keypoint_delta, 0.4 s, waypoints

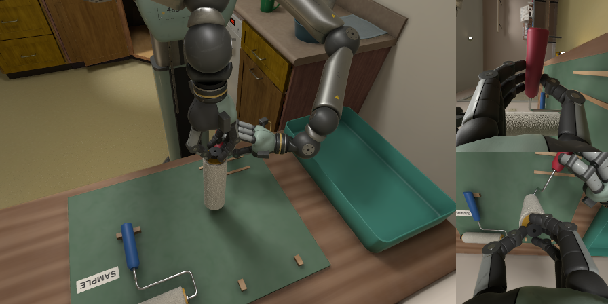R -17 439 402, 3 100 -2, 86 -2 52, 20, tips 0 -16 143, 23 4 143, 0 22 148, -23 5 143. L 2 552 546, -99 5 9, 4 100 -1, 21, tips 0 21 144, 23 -17 146, 0 -17 146, -23 -18 146. Base. Camera 677, 2 74 67, 100 -3 0

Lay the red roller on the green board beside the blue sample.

R499502503510500517492500478t500513494i500500500m500482495r500501500 L500499500499486500500515499t500469484i500516494m500518493r500519492 B500500500
